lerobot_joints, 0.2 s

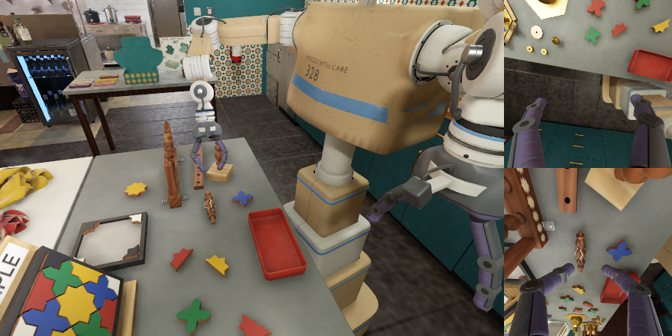R joints 88 38 -109 105 -49 -3 -13, 388 -167 126, 9 35 -93, -98 22 -1, 41, tips 0 -29 146, 0 29 147. L joints -17 131 17 119 -65 30 -132, 307 431 322, 0 0 -100, 0 -100 0, 126, tips 0 75 146, 0 -74 147. Torso joints 586. Base. Camera 608 523 599, -39 -73 -56, -88 47 0
{"right_j1.pos": 88.3, "right_j2.pos": 38.2, "right_j3.pos": -109.3, "right_j4.pos": 105.3, "right_j5.pos": -49.4, "right_j6.pos": -3.1, "right_j7.pos": -13.2, "right_grip.pos": 33, "right_thumb_x.pos": 0.0, "right_thumb_y.pos": -29.3, "right_thumb_z.pos": 146.0, "right_index_x.pos": 0.0, "right_index_y.pos": 28.5, "right_index_z.pos": 146.9, "left_j1.pos": -17.3, "left_j2.pos": 130.7, "left_j3.pos": 16.9, "left_j4.pos": 118.6, "left_j5.pos": -64.6, "left_j6.pos": 30.4, "left_j7.pos": -131.8, "left_grip.pos": 100, "left_thumb_x.pos": 0.0, "left_thumb_y.pos": 74.6, "left_thumb_z.pos": 146.0, "left_index_x.pos": 0.0, "left_index_y.pos": -74.1, "left_index_z.pos": 146.5, "t1.pos": 586.0, "forward.pos": 0.0, "left.pos": 0.0, "turn_left.pos": 0.0}

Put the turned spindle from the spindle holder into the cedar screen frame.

{"right_j1.pos": 96.4, "right_j2.pos": 39.2, "right_j3.pos": -108.7, "right_j4.pos": 112.4, "right_j5.pos": -60.8, "right_j6.pos": -0.3, "right_j7.pos": -5.9, "right_grip.pos": 33, "right_thumb_x.pos": 0.0, "right_thumb_y.pos": -29.4, "right_thumb_z.pos": 146.1, "right_index_x.pos": 0.0, "right_index_y.pos": 29.0, "right_index_z.pos": 146.9, "left_j1.pos": -17.3, "left_j2.pos": 130.7, "left_j3.pos": 16.9, "left_j4.pos": 118.6, "left_j5.pos": -64.6, "left_j6.pos": 30.4, "left_j7.pos": -131.7, "left_grip.pos": 100, "left_thumb_x.pos": 0.0, "left_thumb_y.pos": 74.6, "left_thumb_z.pos": 146.0, "left_index_x.pos": 0.0, "left_index_y.pos": -74.1, "left_index_z.pos": 146.5, "t1.pos": 586.0, "forward.pos": 0.0, "left.pos": 0.0, "turn_left.pos": 0.0}
